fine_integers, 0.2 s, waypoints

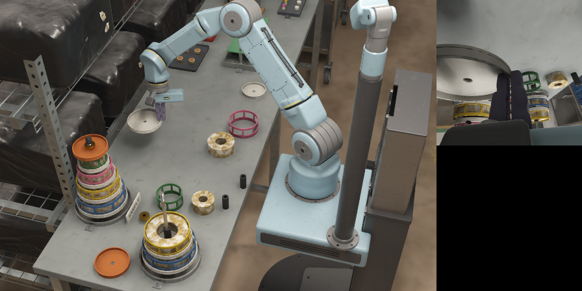R 575 -74 142, -10 29 -95, -95 -32 0, 2. Base. Camera -85 1289 1382, 24 -70 -68, -95 -30 -3
57525,-7383,14231,-23862,17116,3727,240,0,0,0

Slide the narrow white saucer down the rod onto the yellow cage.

55469,-3429,17484,-24983,15722,3958,0,0,1,2
